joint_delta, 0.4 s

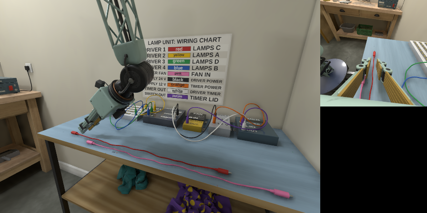R joints 36 50 115 46 59 15, 592 -149 896, 1 76 -65, 100 -2 -1, 23. Torso joints 145. Camera 185 -648 1155, 89 36 -29, 38 -92 0

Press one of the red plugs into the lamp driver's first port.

R480498520524483488500
